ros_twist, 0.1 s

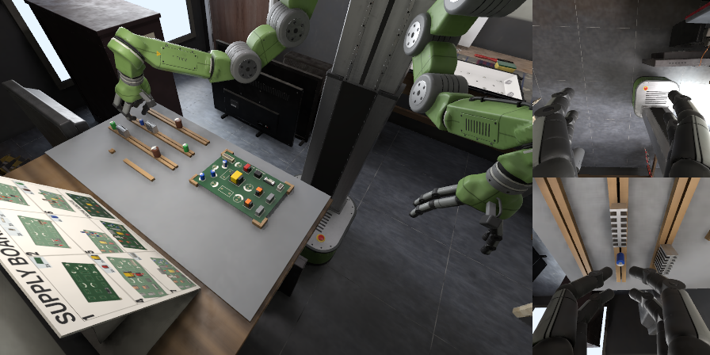R 501 -568 72, 0 -42 -91, 100 0 0, 22, tips 19 -19 146, 18 19 146, -18 19 146, -18 -19 146. L 370 378 118, 0 0 -100, 0 -100 0, 126, tips 18 74 147, 18 -74 147, -18 -74 147, -18 74 147. Base. Camera 844 175 579, -56 -33 -76, -57 82 5

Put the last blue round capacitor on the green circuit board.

right_twist: {linear: {x: 0.001, y: 0.004, z: -0.024}, angular: {x: 0.00, y: 0.00, z: 0.00}}
right_gripper: {position: 0.022}
right_thumb: {thumb_x: 0.000, thumb_y: 0.000, thumb_z: 0.000}
right_index: {index_x: 0.000, index_y: 0.000, index_z: 0.000}
right_middle: {middle_x: 0.000, middle_y: 0.000, middle_z: 0.000}
right_ring: {ring_x: 0.000, ring_y: 0.000, ring_z: 0.000}
left_twist: {linear: {x: 0.000, y: 0.000, z: 0.000}, angular: {x: 0.00, y: 0.00, z: 0.00}}
left_gripper: {position: 0.126}
left_thumb: {thumb_x: 0.000, thumb_y: 0.000, thumb_z: 0.000}
left_index: {index_x: 0.000, index_y: 0.000, index_z: 0.000}
left_middle: {middle_x: 0.000, middle_y: 0.000, middle_z: 0.000}
left_ring: {ring_x: 0.000, ring_y: 0.000, ring_z: 0.000}
cmd_vel: {linear: {x: 0.000, y: 0.000}, angular: {z: 0.00}}
